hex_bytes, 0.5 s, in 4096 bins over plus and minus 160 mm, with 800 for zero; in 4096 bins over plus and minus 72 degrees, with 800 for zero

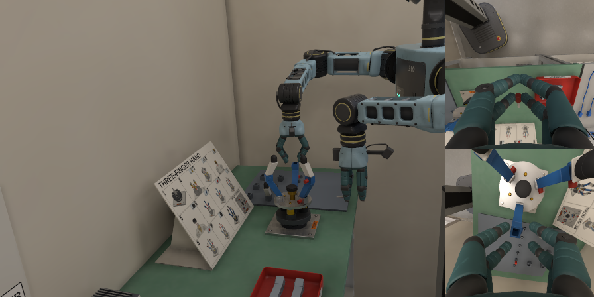R 196 451 1296, -1 100 2, -99 -1 14, 29, tips 19 -22 131, 19 23 131, -19 22 131, -19 -22 131. L 294 442 935, 3 100 -2, -40 -1 -91, 0, tips 19 5 130, 19 -5 130, -19 -14 131, -19 9 131. Base. Camera 674, -3 29 96, 100 10 0

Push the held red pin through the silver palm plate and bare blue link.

6559647C982080A255BE580080080080080080080080080080080080062625FAE77C182689DFF9800800800800800800800800800800800800800800800
